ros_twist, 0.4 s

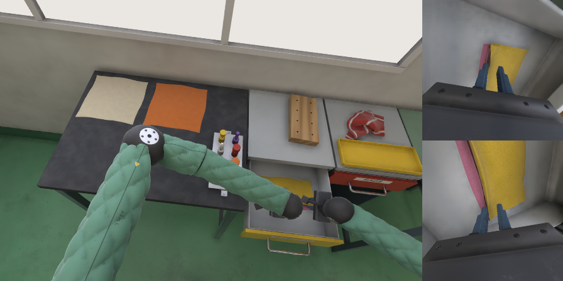R 637 -428 764, 37 0 -93, 93 1 37, 20. L 634 -259 762, 37 1 -93, 93 0 37, 20. Base. Camera 318 33 1709, 51 -2 -86, 9 -99 7

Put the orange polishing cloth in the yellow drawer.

right_twist: {linear: {x: -0.011, y: 0.000, z: 0.079}, angular: {x: 0.00, y: 0.33, z: 0.00}}
right_gripper: {position: 0.020}
left_twist: {linear: {x: -0.014, y: -0.002, z: 0.077}, angular: {x: 0.00, y: 0.32, z: 0.00}}
left_gripper: {position: 0.020}
cmd_vel: {linear: {x: 0.000, y: 0.000}, angular: {z: 0.000}}
